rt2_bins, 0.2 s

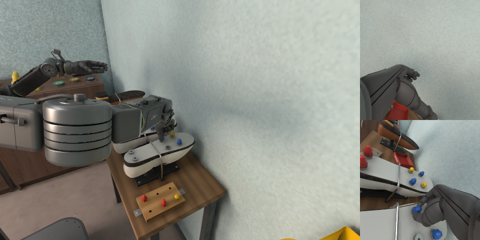R 564 -223 135, -1 -2 -100, 70 71 -2, 3, tips 12 29 103, 13 53 104, 6 36 58, -8 34 52, -17 33 47. L 496 202 301, 51 -85 -9, -86 -52 2, 81, tips 13 10 103, 18 -89 104, 3 -89 105, -11 -90 102, -24 -88 86. Base. Camera 238 -736 592, 53 66 -53, 79 -61 3

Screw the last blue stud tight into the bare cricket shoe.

0 127 128 128 128 128 64 255 128 128 128 128 128 128 128 128 127 128 128 127 128 128 127 128 128 128 128 128 128 0 128 128 128 128 128 128 128 128 128 128 128 128 128 128 128 128 128 128
